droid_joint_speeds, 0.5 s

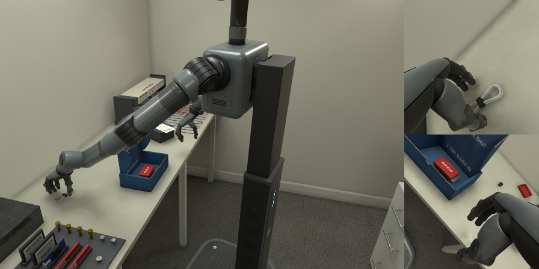R joints 25 72 -82 133 12 -49 64, 340 -142 133, -20 -6 -98, 86 47 -21, 57, tips 17 10 124, 27 83 125, 6 83 125, -16 83 121. L joints 35 44 -62 49 49 -19 33, 651 409 36, 0 0 -100, -100 -5 0, 59, tips 17 -9 124, 27 -86 125, 6 -84 125, -16 -85 121. Torso joints 821. Base. Camera -387 1095 865, 42 -79 -45, -88 -47 2

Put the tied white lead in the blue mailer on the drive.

[0.00, 0.00, 0.00, 0.00, 0.00, 0.00, 0.00, 0.40, 0.000, 0.000, 0.000, 0.000, 0.000, 0.000, 0.000, 0.000, 0.000, 0.000, 0.000, 0.000, 0.08, -0.16, -0.10, -0.30, 0.28, 0.11, -0.25, 0.39, 0.000, 0.010, 0.000, -0.001, 0.005, 0.000, 0.000, -0.004, 0.000, 0.000, 0.000, 0.000, 0.000, 0.000, 0.000, 0.000]
